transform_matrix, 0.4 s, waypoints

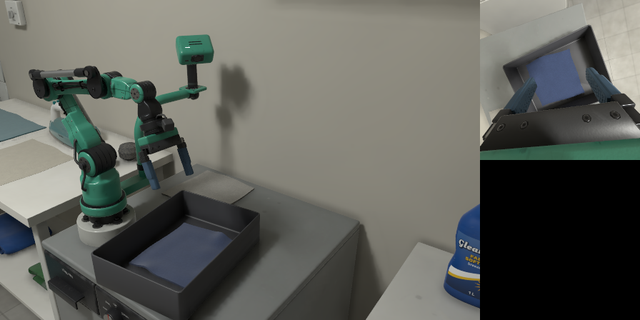R 253 7 234, 40 -4 -91, -10 -99 0, 76. Camera 849 -525 638, -56 71 -42, 79 61 -1
matrix: 0.909 -0.101 0.405 0.253 -0.092 -0.995 -0.042 0.007 0.407 0.001 -0.913 0.234; gripper: 0.076

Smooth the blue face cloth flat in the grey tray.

matrix: 0.901 -0.093 0.423 0.245 -0.083 -0.996 -0.041 0.008 0.425 0.002 -0.905 0.257
